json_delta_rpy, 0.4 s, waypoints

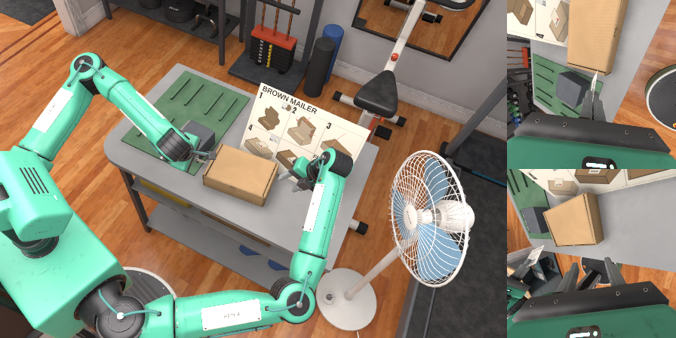R 675 -256 213, -17 49 -86, 29 -81 -51, 50. L 535 29 200, 44 17 -88, -83 -30 -47, 0. Base. Camera 107 -532 1192, 45 33 -83, 68 -73 7

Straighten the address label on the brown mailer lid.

{"right": {"position": {"x": 20.8, "y": 26.7, "z": -15.8}, "rotation": {"roll": -0.1, "pitch": -0.4, "yaw": 0.5}, "grip": 0.30}, "left": {"position": {"x": 33.0, "y": -25.0, "z": -11.8}, "rotation": {"roll": -1.8, "pitch": -10.0, "yaw": -4.8}}}
